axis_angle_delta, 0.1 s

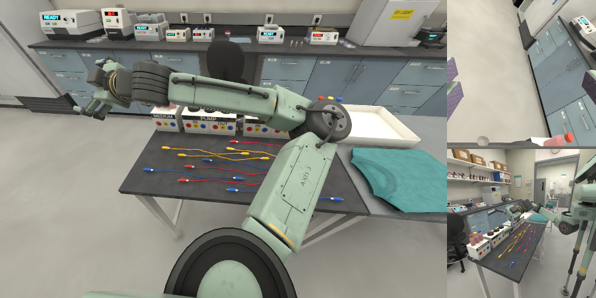R 596 391 328, 36 91 -21, 78 -17 60, 120. Base. Head 5 47. Camera 235 7 510, 68 6 -73, 9 -100 0

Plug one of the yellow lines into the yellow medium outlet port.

position: 2.5 -2.0 -1.9; rotation: -0.64 0.37 -0.67 14.1; gripper: 12.0
base: 0.0 0.0 0.0
